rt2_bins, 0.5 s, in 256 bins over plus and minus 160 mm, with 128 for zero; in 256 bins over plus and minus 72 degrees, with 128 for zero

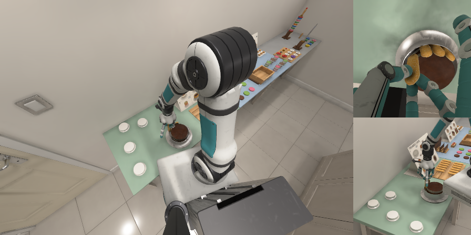R 404 94 174, 0 1 -100, -44 -90 -1, 9, tips 0 -13 147, 90 -29 145, 7 10 146, -8 10 146, -92 -30 144. Base. Camera 9 166 888, 51 -17 -84, -31 -95 0

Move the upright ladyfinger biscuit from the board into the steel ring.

0 128 128 124 128 127 127 255 128 128 128 128 128 128 129 127 128 128 129 129 129 128 128 128 128 128
